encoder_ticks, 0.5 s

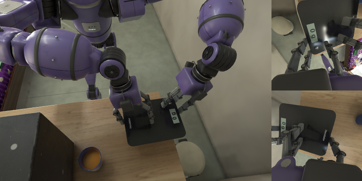R joints 131 42 -90 95 -87 63 -94, 607 143 116, 28 25 -93, -1 -97 -26, 97. L joints -22 132 39 91 140 -65 14, 573 296 120, 5 -33 -94, 1 -94 33, 57. Torso joints 430. Camera 830 75 664, -52 14 -84, 18 98 5
3543,2525,1028,3128,1064,2768,973,97,1798,3545,2492,3081,3638,1313,2210,57,430

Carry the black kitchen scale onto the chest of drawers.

3532,2619,1036,3243,1051,2755,979,95,1851,3541,2487,3199,3607,1369,2325,55,430
